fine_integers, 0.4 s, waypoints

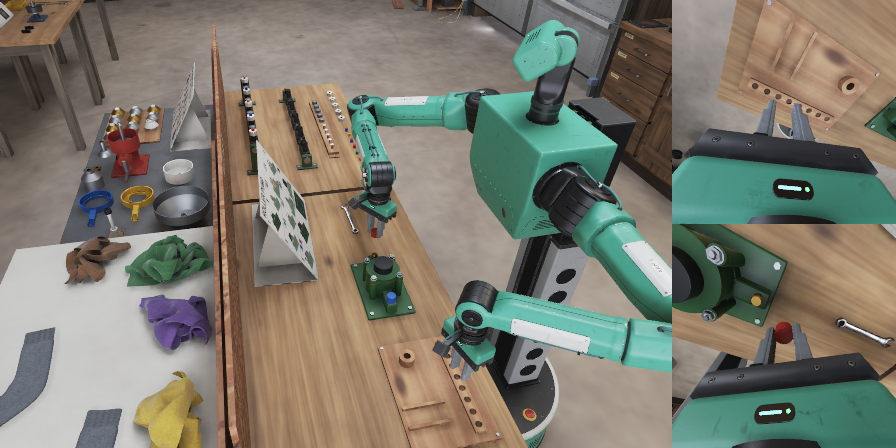R 433 -126 106, 1 -1 -100, 56 -83 1, 25. L 403 432 156, -1 0 -100, 27 -96 0, 24. Base. Camera 818 1016 1083, -17 -76 -62, -98 22 1
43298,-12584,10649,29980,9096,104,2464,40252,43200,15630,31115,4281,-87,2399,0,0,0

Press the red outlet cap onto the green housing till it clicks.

45113,-7221,11413,29993,9100,105,46,40233,43233,15635,31105,4281,-79,2399,-3,-3,0
